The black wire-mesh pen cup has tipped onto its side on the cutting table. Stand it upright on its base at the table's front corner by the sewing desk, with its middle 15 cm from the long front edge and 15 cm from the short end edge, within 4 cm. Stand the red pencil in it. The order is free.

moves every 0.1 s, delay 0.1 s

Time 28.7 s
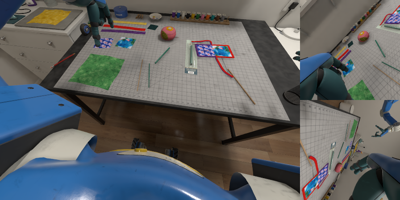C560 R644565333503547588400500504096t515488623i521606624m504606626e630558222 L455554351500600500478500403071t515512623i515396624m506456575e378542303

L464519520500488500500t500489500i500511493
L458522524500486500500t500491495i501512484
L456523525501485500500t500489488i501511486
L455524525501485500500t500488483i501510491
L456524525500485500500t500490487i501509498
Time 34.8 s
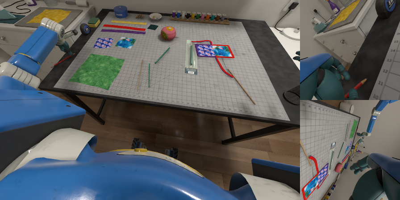C560 R644565333504547588400500504096t515488623i521606624m504606626e631558222 L363618407500600500580500440013t517473607i518434608m506457574e385568307

L498503498
L498503498
L498503499
L499504499
L500505499
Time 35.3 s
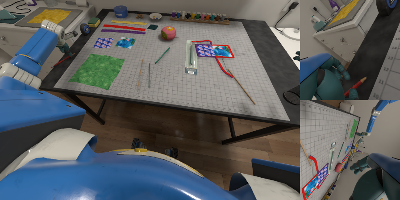C560 R644565333504547588400500504096t515488623i521606624m504606626e631558222 L362620406501600500581500441013t517473607i518434608m506457574e386569307

L500505499
L500505499
L500505499
L500505499
L500498499
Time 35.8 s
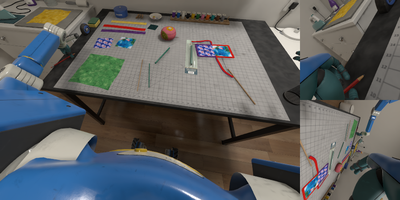C560 R644565333504547588400500504096t515488623i521606624m504606626e631558222 L362623406500600500581500441013t517473607i518434607m506457574e386570307

L499498499
hold
hold
hold
hold
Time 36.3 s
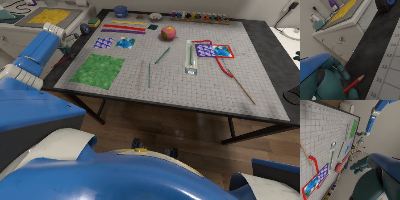C560 R644565333504547588400500504096t515488623i521606624m504606626e631558222 L362623406500600500581500441013t517473607i518434608m506457574e386570307

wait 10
Lt500495499i500505500
hold
Lt501496500i501505500
Lt501498500i501505500
Li500505500
Lt500498500i500505500
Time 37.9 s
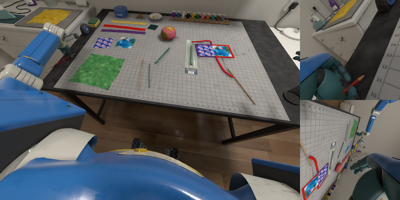C560 R644565333504547588400500504096t515488623i521606624m504606626e631558222 L362623406500600500581500441005t518468606i518440608m506457574e386570307

Lt500497500i501505500
Lt500497500i501505500
Lt500497500i501505500
Lt500497500
Lt500500499i500501499
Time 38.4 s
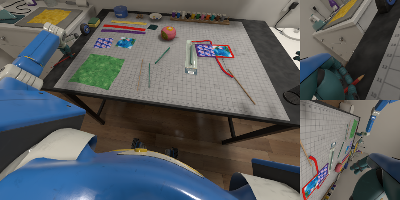C560 R644565333504547588400500504096t515488623i521606624m504606626e631558222 L362623406500600500581500441000t518465607i519447608m506457574e386570307

L500500499t500498498i500502498m500500497
hold
L500500499t500497499i500504499m500500497
L500500499m500500497
Lm500500497
